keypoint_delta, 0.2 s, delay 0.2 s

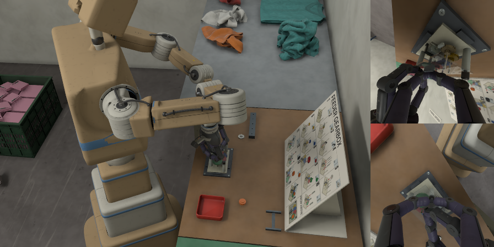R 19 1147 1093, 0 100 0, -66 0 75, 5, tips 0 -12 129, 0 9 130. L 49 1136 1112, 13 61 -78, 89 28 37, 0, tips 0 2 141, 0 -8 146. Base. Camera 1196, -4 66 75, 100 7 0

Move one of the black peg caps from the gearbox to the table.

R501494499495500503502500495t500514491i500478484 L496515499497506504497506504t500498501i500518493 B500500500
